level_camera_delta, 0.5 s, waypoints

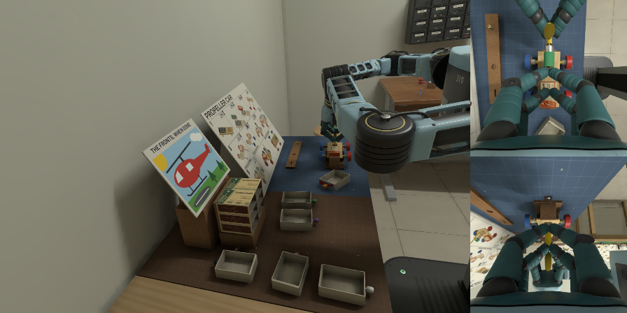R 316 359 936, -22 67 -71, 96 1 -29, 0, tips 19 -6 132, 19 7 132, -19 8 131, -19 -6 132. L 286 352 847, 13 91 40, 95 0 -32, 0, tips 18 6 130, 19 -7 131, -19 -5 130, -19 9 130. Base. Camera 450, -6 41 91, 99 14 0

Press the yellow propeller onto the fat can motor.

R496500487500500500501t500506498i500492497m500495498r500507497 L502500505t500493498i500511495m500511495r500489496 B500500500
